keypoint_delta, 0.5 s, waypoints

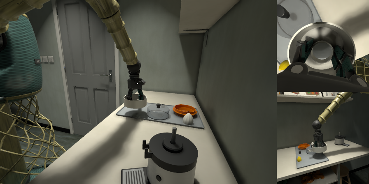R -12 272 759, 7 99 -11, -88 1 -48, 68. Base. Camera 1233, 1 26 96, 100 -2 0

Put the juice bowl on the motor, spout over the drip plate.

R531424362468499534558499494 B500500500
